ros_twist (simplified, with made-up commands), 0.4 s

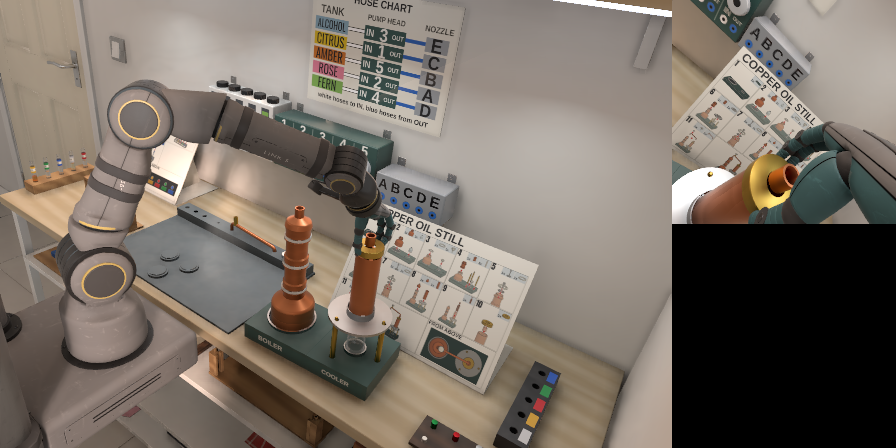R 456 -275 1075, 0 0 -100, 99 -16 0, 53, tips 12 6 105, 20 71 105, 6 71 105. Base. Camera -289 -685 1590, 73 48 -49, 59 -80 9

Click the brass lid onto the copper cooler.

twist: {linear: {x: 0.000, y: 0.000, z: -0.019}, angular: {x: 0.00, y: 0.00, z: 0.00}}
gripper: {position: 0.038}
thumb: {thumb_x: 0.000, thumb_y: 0.000, thumb_z: 0.000}
index: {index_x: 0.000, index_y: 0.000, index_z: 0.000}
middle: {middle_x: 0.000, middle_y: 0.000, middle_z: 0.000}
cmd_vel: {linear: {x: 0.000, y: 0.000}, angular: {z: 0.000}}
